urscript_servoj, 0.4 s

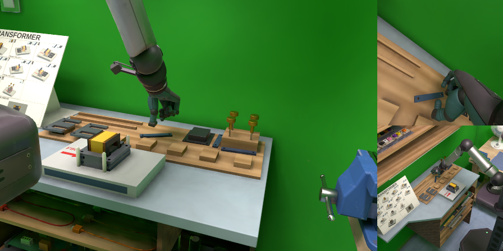R joints -1 59 -3 86 -51 -2 53, 678 1 46, 0 -1 -100, 100 -2 0, 20, tips 17 23 106, 17 72 108, 6 43 74, -10 40 66, -21 39 60. Torso joints 821. Base. Camera -103 -341 361, 89 29 -34, 33 -94 6
servoj([-0.0178, 1.0219, -0.0565, 1.4982, -0.8867, -0.0353, 0.9165])
rq_move(203)
set_thumb([0.017, 0.023, 0.106])
set_index([0.017, 0.072, 0.108])
set_middle([0.006, 0.043, 0.074])
set_ring([-0.010, 0.040, 0.066])
set_little([-0.021, 0.039, 0.060])
set_torso([0.821])
set_base([0.000, 0.000, 0.0000])

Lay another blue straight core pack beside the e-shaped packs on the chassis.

servoj([0.5065, 1.1670, 0.6323, 1.4398, -1.1918, 0.1825, 0.4274])
rq_move(208)
set_index([0.017, 0.068, 0.108])
set_base([0.000, 0.000, -0.0001])
